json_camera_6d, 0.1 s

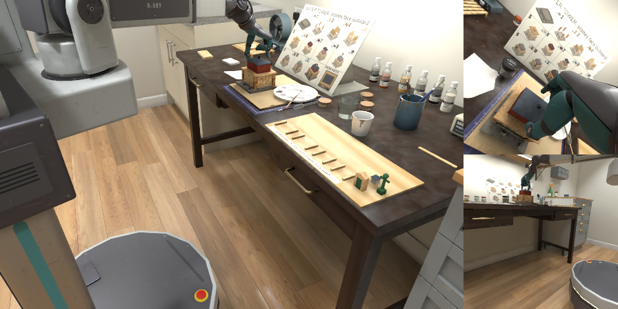R 106 -382 1282, 1 85 53, 91 -23 35, 43, tips 15 4 122, 15 90 122, 7 35 83, -8 31 73, -18 31 66. Base. Camera 1267, -2 -84 -54
{"arm": {"position": [0.106, -0.382, 1.282], "rotation": [-0.417, -0.479, 0.772, 0.909, -0.231, 0.348], "gripper": 0.043, "thumb": [0.015, 0.004, 0.122], "index": [0.015, 0.090, 0.122], "middle": [0.007, 0.035, 0.083], "ring": [-0.008, 0.031, 0.073], "little": [-0.018, 0.031, 0.066]}, "base": [0.000, 0.000, 0.000]}

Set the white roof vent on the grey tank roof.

{"arm": {"position": [0.106, -0.384, 1.280], "rotation": [-0.417, -0.479, 0.773, 0.909, -0.230, 0.348], "gripper": 0.044, "thumb": [0.015, 0.004, 0.122], "index": [0.015, 0.089, 0.122], "middle": [0.007, 0.036, 0.086], "ring": [-0.009, 0.032, 0.076], "little": [-0.018, 0.032, 0.070]}, "base": [0.000, 0.000, 0.000]}
